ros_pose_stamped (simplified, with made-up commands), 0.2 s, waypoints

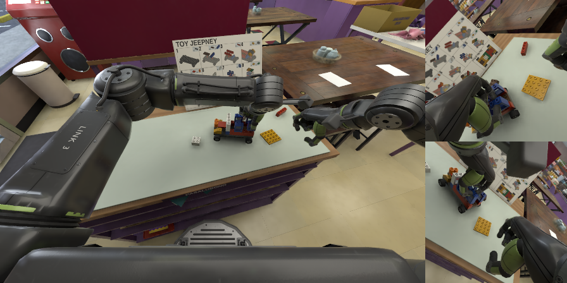R 402 -298 114, 0 -1 -100, 96 26 0, 19, tips 17 23 106, 17 71 107, 6 44 74, -10 40 66, -21 39 60. L 472 -147 99, 0 0 -100, -99 11 0, 4, tips 17 -33 106, 18 -59 108, 7 -45 62, -10 -43 56, -22 -41 51. Base. Head 0 52. Camera 97 -3 477, 61 0 -79, 0 -100 0
right_pose: {position: {x: 0.4021, y: -0.2976, z: 0.1139}, orientation: {x: 0.606, y: 0.795, z: -0.003, w: 0.003}}
right_gripper: {position: 0.0190}
right_thumb: {thumb_x: 0.0174, thumb_y: 0.0231, thumb_z: 0.1064}
right_index: {index_x: 0.0170, index_y: 0.0705, index_z: 0.1074}
right_middle: {middle_x: 0.0064, middle_y: 0.0436, middle_z: 0.0742}
right_ring: {ring_x: -0.0095, ring_y: 0.0400, ring_z: 0.0659}
right_little: {little_x: -0.0210, little_y: 0.0388, little_z: 0.0595}
left_pose: {position: {x: 0.4720, y: -0.1470, z: 0.0985}, orientation: {x: 0.667, y: -0.745, z: -0.002, w: 0.001}}
left_gripper: {position: 0.0036}
left_thumb: {thumb_x: 0.0173, thumb_y: -0.0332, thumb_z: 0.1061}
left_index: {index_x: 0.0182, index_y: -0.0588, index_z: 0.1079}
left_middle: {middle_x: 0.0067, middle_y: -0.0448, middle_z: 0.0625}
left_ring: {ring_x: -0.0100, ring_y: -0.0430, ring_z: 0.0558}
left_little: {little_x: -0.0216, little_y: -0.0414, little_z: 0.0511}
base: {forward: 0.0000, left: 0.0000, turn_left: 0.000}
head: {pan: 0.000, tilt: 0.908}

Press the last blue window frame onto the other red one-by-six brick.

right_pose: {position: {x: 0.4020, y: -0.2977, z: 0.1128}, orientation: {x: 0.606, y: 0.795, z: -0.003, w: 0.003}}
right_gripper: {position: 0.0195}
right_thumb: {thumb_x: 0.0174, thumb_y: 0.0231, thumb_z: 0.1063}
right_middle: {middle_x: 0.0064, middle_y: 0.0437, middle_z: 0.0743}
right_ring: {ring_x: -0.0096, ring_y: 0.0399, ring_z: 0.0658}
right_little: {little_x: -0.0208, little_y: 0.0388, little_z: 0.0596}
left_pose: {position: {x: 0.4720, y: -0.1471, z: 0.0982}, orientation: {x: 0.667, y: -0.745, z: -0.002, w: 0.001}}
left_gripper: {position: 0.0000}
left_thumb: {thumb_x: 0.0177, thumb_y: -0.0384, thumb_z: 0.1038}
left_index: {index_x: 0.0194, index_y: -0.0526, index_z: 0.1050}
left_middle: {middle_x: 0.0067, middle_y: -0.0449, middle_z: 0.0624}
left_ring: {ring_x: -0.0103, ring_y: -0.0425, ring_z: 0.0559}
left_little: {little_x: -0.0212, little_y: -0.0414, little_z: 0.0512}
